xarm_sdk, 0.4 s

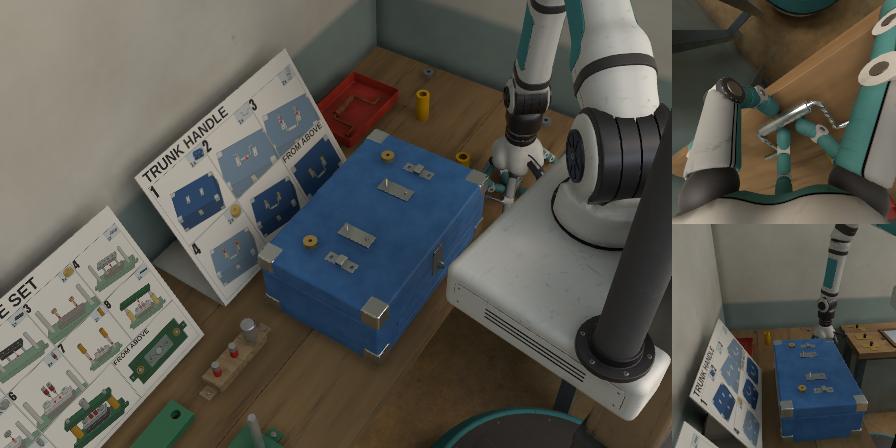R 361 -289 3, 0 0 -100, 99 15 0, 29, tips 0 -23 132, 113 -37 129, 13 18 133, -14 18 133, -113 -37 129. Base. Camera -197 744 1213, 48 -45 -75, -73 -68 -5
arm.set_servo_cartesian([361.1, -288.9, 3.4, -180.0, 0.0, 98.7])
arm.set_gripper_position(156)
arm.move_thumb(0.0, -22.6, 132.3)
arm.move_index(112.8, -36.6, 128.9)
arm.move_middle(13.0, 18.5, 133.0)
arm.move_ring(-13.5, 17.9, 132.8)
arm.move_little(-112.6, -36.7, 129.0)
base.move(0.0, 0.0, 0.0)

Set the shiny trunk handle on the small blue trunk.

arm.set_gripper_position(72)
arm.move_thumb(0.0, -14.9, 132.8)
arm.move_middle(8.0, 10.3, 132.7)
arm.move_ring(-8.6, 11.3, 132.4)
arm.move_little(-111.9, -36.9, 129.7)
base.move(0.1, 0.0, 0.0)
